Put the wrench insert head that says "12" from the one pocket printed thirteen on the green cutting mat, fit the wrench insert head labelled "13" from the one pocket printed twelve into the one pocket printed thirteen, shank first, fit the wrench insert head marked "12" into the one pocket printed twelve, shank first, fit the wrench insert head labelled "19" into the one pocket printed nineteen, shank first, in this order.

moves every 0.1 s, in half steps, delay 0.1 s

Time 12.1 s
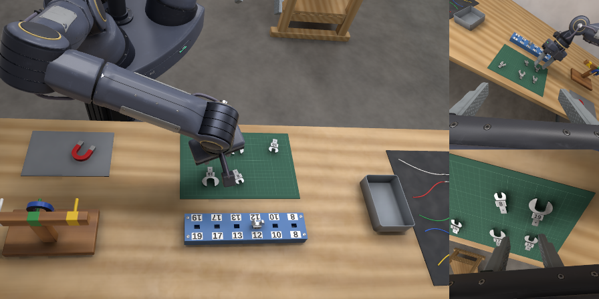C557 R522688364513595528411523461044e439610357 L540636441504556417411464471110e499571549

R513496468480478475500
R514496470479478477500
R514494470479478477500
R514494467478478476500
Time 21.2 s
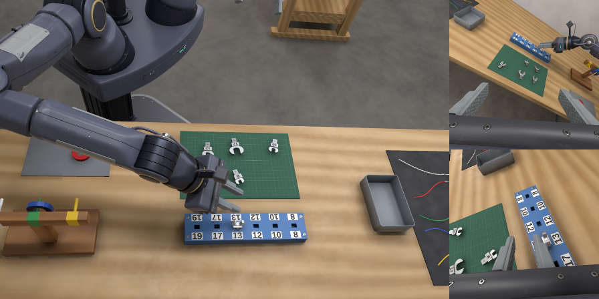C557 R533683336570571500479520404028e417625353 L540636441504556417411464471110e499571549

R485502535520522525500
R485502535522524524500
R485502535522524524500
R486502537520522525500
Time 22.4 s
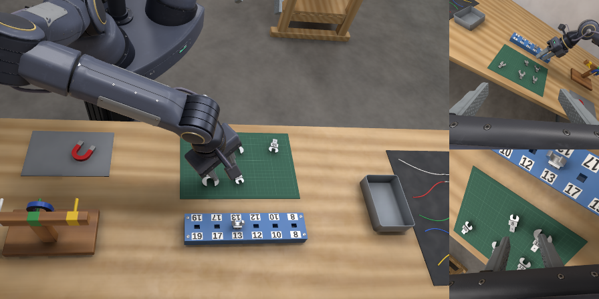C557 R524685357527595515424531443044e434608358 L540636441504556417411464471110e499571549

R487502534519522524500
R485502535522522524500
R485504535522522524500
R485504535522524524500
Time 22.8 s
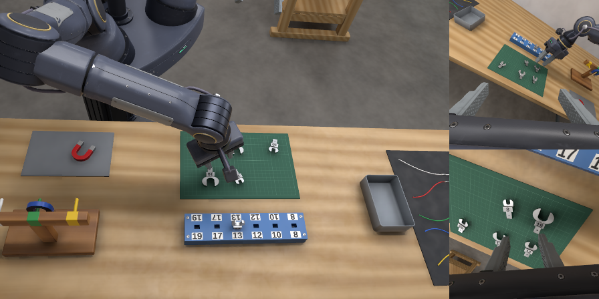C557 R521686364514595526411524461044e439608358 L540636441504556417411464471110e499571549

R487506534519522524500
R487508534519522524500
R487510534521522523500
R486518533522524524500
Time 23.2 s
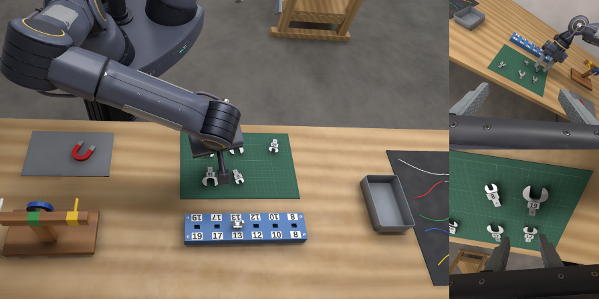C557 R519688371503592539403512480044e443610357 L540636441504556417411464471110e499571549

R487526532519520524500
R492530523512514514500
R495528512506506506500
R496518505
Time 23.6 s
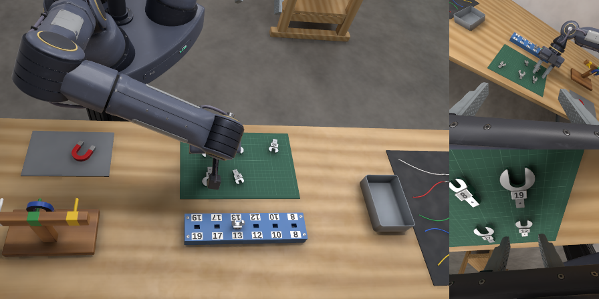C557 R517693376497587550400500493044e446615356 L541636441504556417411464471110e499571549

hold
hold
hold
R500510500500502500500
R500522500
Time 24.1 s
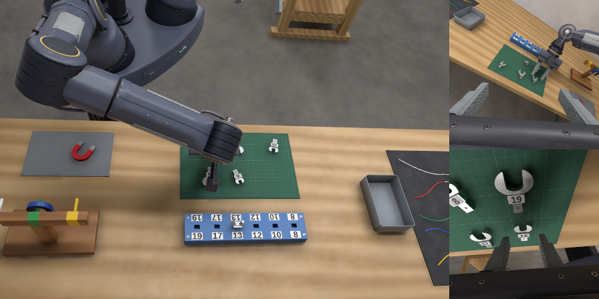C557 R517695376496586550400500493044e447616356 L540636441504556417411464471110e499571549

R498528501
R498524501
R498514501
hold
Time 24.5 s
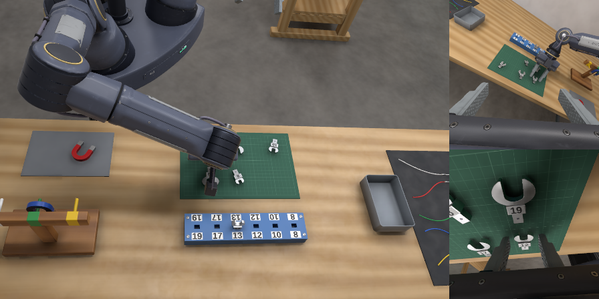C557 R517701376497586550400500494044e447619355 L540636441504556417411464471110e499571549

hold
R499498503499502498460
R499498503499500498460
R498498501500500500460
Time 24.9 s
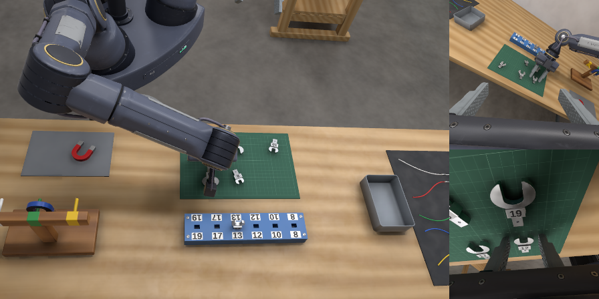C557 R517701376497587550400500494044e447618355 L540636441504556417411464471110e499571549

hold
R501498502500500500467
hold
hold
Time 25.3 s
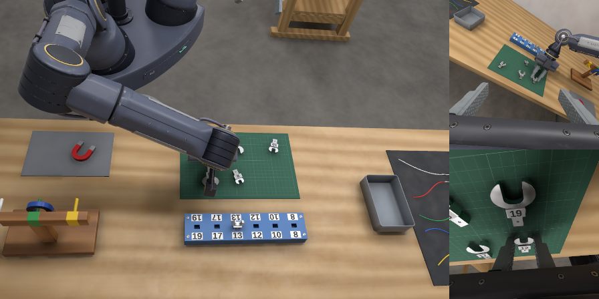C557 R517701376497586550400500494029e447618355 L540636441504556417411464471110e499571549

R498498501
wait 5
R498486501
R500470500e492492502
R504450491490500498500
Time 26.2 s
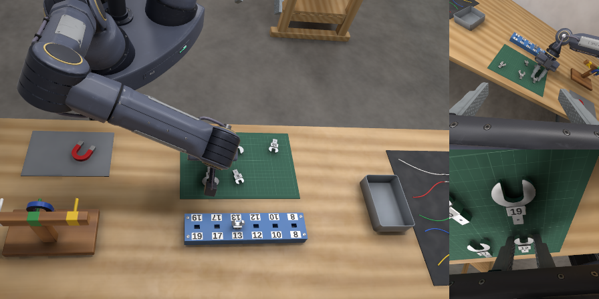C557 R517698376497587550400500494029e446617355 L540636441504556417411464471110e499571549

R511440478479500500500
R518448470470500498500
R522466461465500498500
R523480458462500497500
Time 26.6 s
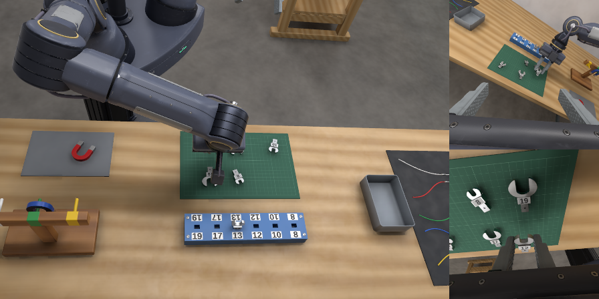C557 R520688370498595532400500494029e448608360 L540636441504556417411464471110e499571549

R525484457460500497500
R523488458460500497500
R523490458462500497500
R525490457461500498500
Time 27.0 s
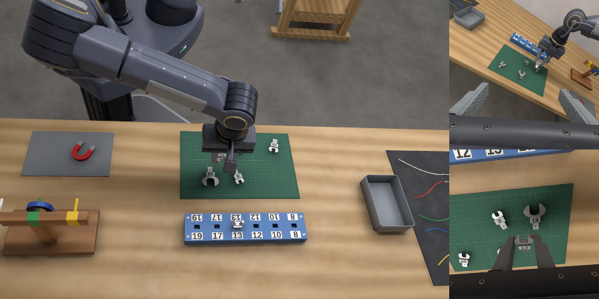C557 R525686360500600505400500494029e452602364 L540636441504556417411464471110e499571549

R525490457460500497500
R523490458460500497500
R523492458461500498500
R525490457461500498500
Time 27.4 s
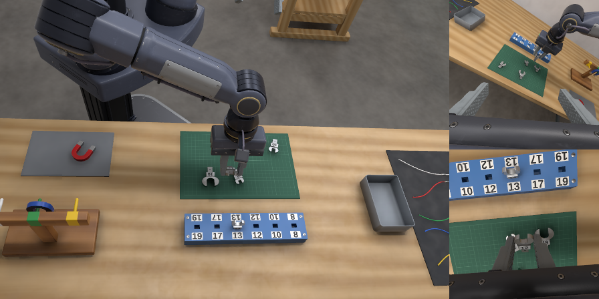C557 R531685351501597476400500494029e458598369 L540636441504556417411464471110e499571549

R525490457460500497500
R523490458460500497500
R523492458460500497500
R523492458460498497500
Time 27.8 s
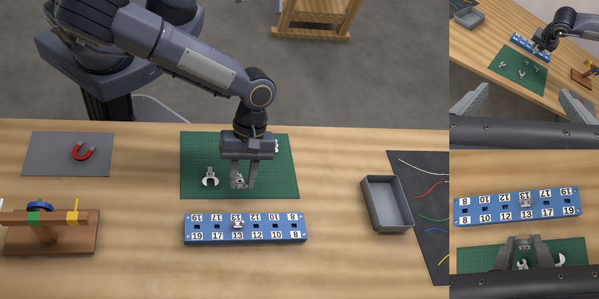C557 R536683342503586450400500494029e464597373 L540636441504556417411464471110e499571549

R525490457460498497500
R523490458461500498500
R522494456461500498500e540524508
R523500458460500497500
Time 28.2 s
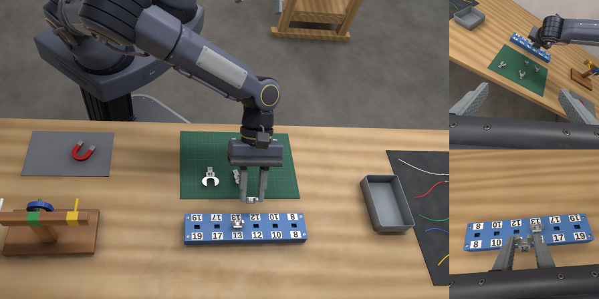C557 R541682332505568427400500494029e473599376 L541636441504556417411464471110e499571549

R521504459462500497500
R516512471471500497500
R508520482481500499500
R503522494
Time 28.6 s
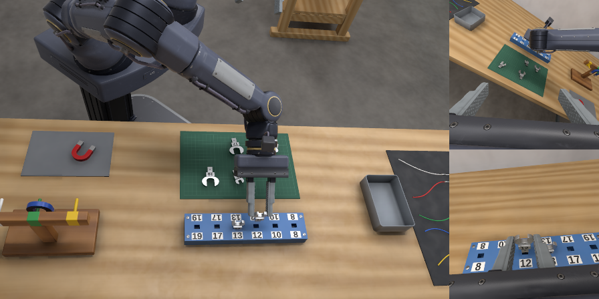C557 R545684326505551414400500494029e480606377 L541636441504556417411464471110e498571549

R499520498
R498512501
hold
hold
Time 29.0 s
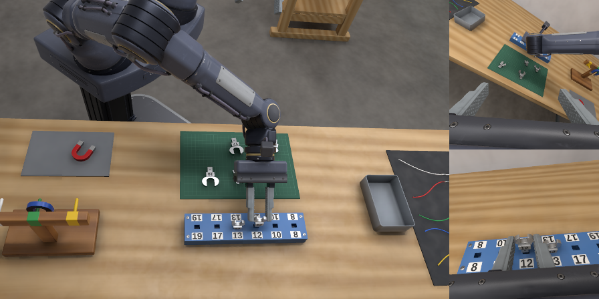C557 R545687325505551414400500494029e482608377 L540636441504556417411464471110e498571549

R496502502
R496506500
R496508500
R498504501
R498504501
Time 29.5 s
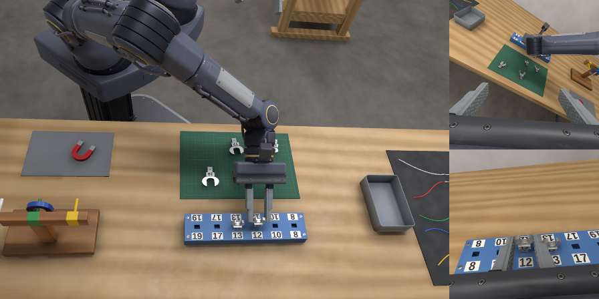C557 R545689325505551414400500494029e482609376 L541636441504556417411464471110e498571549

R498504501
hold
hold
hold
R498504501498500501500
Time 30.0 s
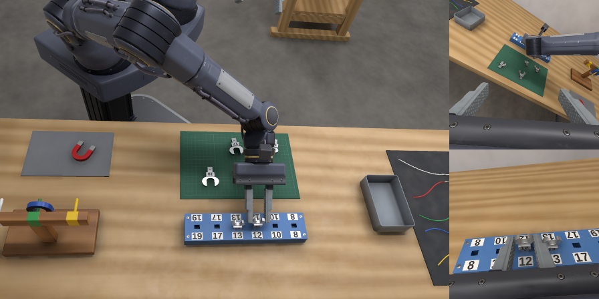C557 R545690325505551414400500494029e482609376 L540636441504556417411464471110e498571549

R499510503
R499516503498500501500
R498514501498500501510
R498508501500500500506
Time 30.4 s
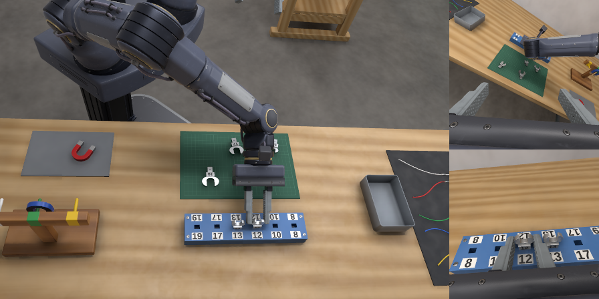C557 R545693325505549413400499494029e484611376 L541636441504556417411464471110e498571549

hold
hold
hold
hold
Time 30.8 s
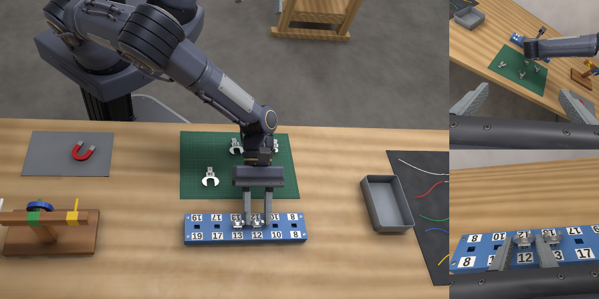C557 R545693325505550413400499494035e484611376 L541636441504556417411464471110e498571549

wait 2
R498488510
R497476520
R493460529507500501500
R487454532517500502500
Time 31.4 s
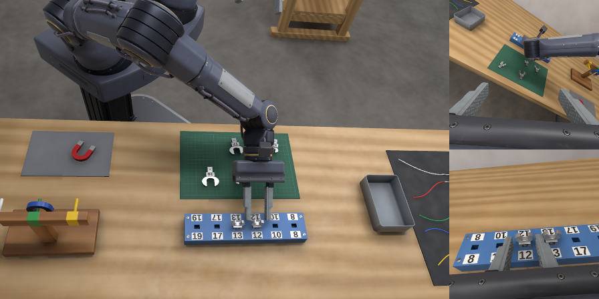C557 R545689329505552414400499494035e482607377 L541636441504556417411464471110e498571549

R483466532526500502500
R478484527535500502500
R476496524539500502500
R477498521539500502521
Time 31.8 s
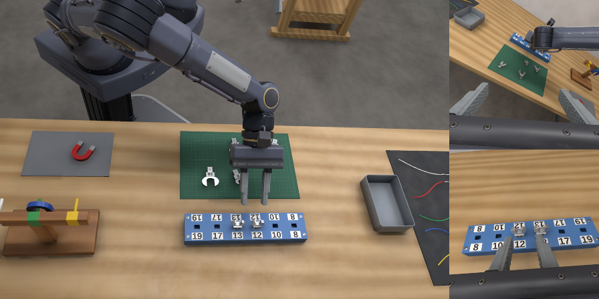C557 R541684335504570429400499493035e473600375 L540636441504556417411464471110e498571549

R477500521540500503500
R477502521540500503500
R477502521540500503500
R477504521538500503500
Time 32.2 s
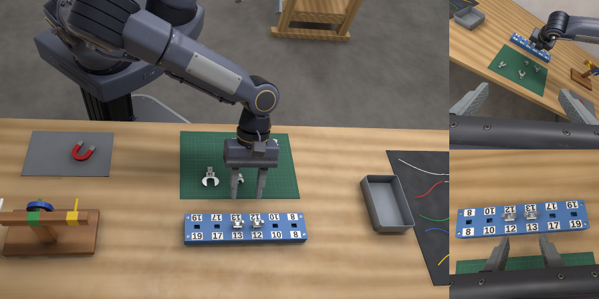C557 R536685339503588452400499493056e465599371 L540636441504556417411464471110e498571549

R476504519539500502500
R476504519539502502500
R477502521540502503500
R476502524540500503500
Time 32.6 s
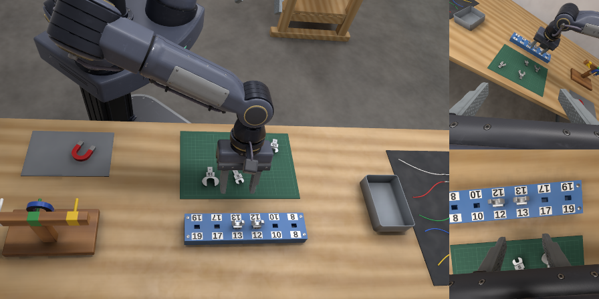C557 R532686343501598478400499493056e459602367 L540636441504556417411464471110e498571549

R476502522539500502500
R475502520539500502500
R477504521540500503500
R477504521540500503500
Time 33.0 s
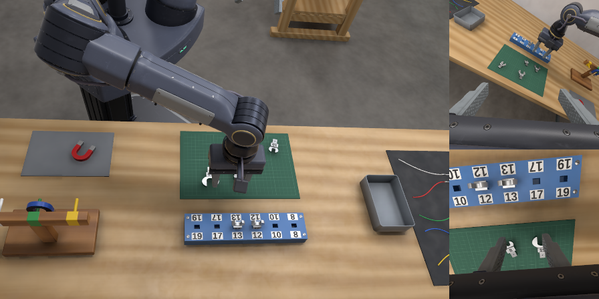C557 R527687348499600507400500493056e455607362 L540636441504556417411464471110e498571549

R477504521539500502500
R477504521539500502500
R477506521539500502500
R476510524540500503500
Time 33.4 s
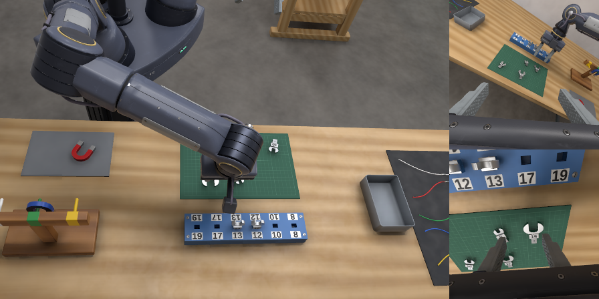C557 R523688352498594535400500493056e452615357 L540636441504556417411464471110e498571549

R477518521540500503500
R479526520536500504500
R486530512523500501500
R493530508512500501500
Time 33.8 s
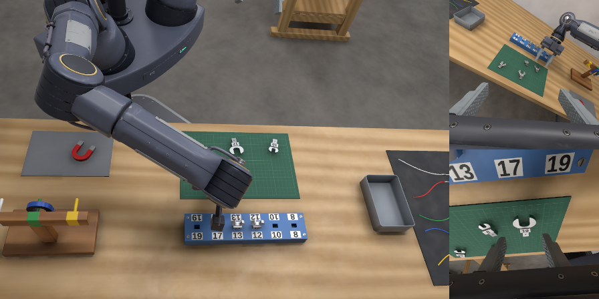C557 R519693356496582557400500493056e452625354 L540636441504556417411464471110e498571549

R497518504
hold
hold
hold
R499508503
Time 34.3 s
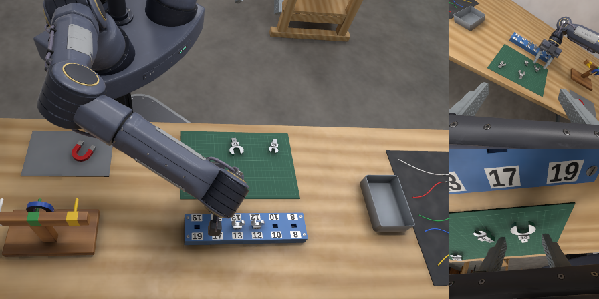C557 R519696356496581558400500493056e452627353 L540636441504556417411464471110e498571549

R498520505
R498524505
R499522503
hold
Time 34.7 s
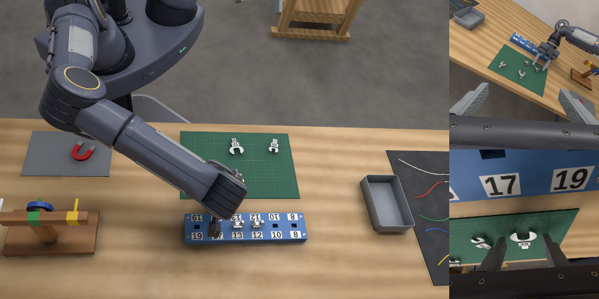C557 R519700356496581558400500493056e453629353 L540636441504556417411464471110e498571549

hold
hold
R499498503500500500460
R499500503500500500460
R498500501500500500460
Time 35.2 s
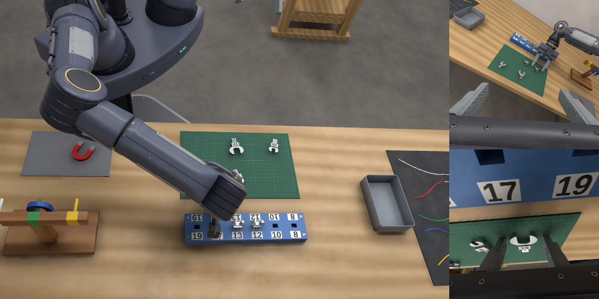C557 R519701356496581558400500493056e453629353 L540636441504556417411464471110e498571549

R498498501
R498498501500500500460
R499498503500500500490
R501498502500500500490
R501498502500500500490
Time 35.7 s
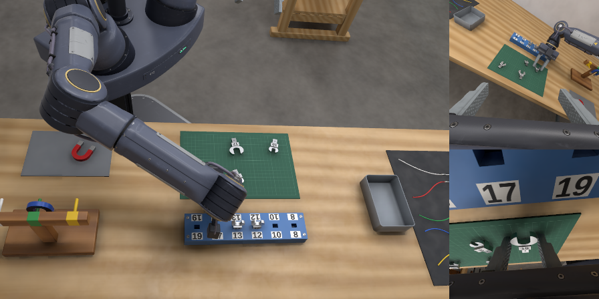C557 R519701356496581559400500493041e453629353 L540636441504556417411464471110e498571549

R498498501
hold
hold
hold
